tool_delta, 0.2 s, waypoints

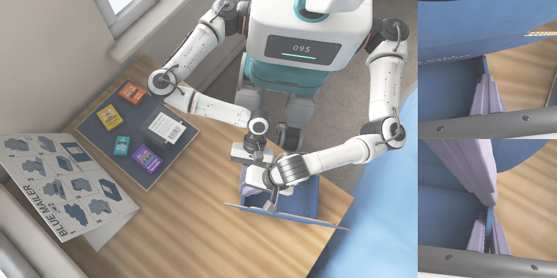R 78 908 171, -14 79 -60, -98 -1 20, 10. L 80 845 151, -33 94 -2, -92 -32 22, 0. Base. Camera 932, -4 93 37, 100 5 0

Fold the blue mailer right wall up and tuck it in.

R497500506499500500498 L498493522501499500501 B500500500
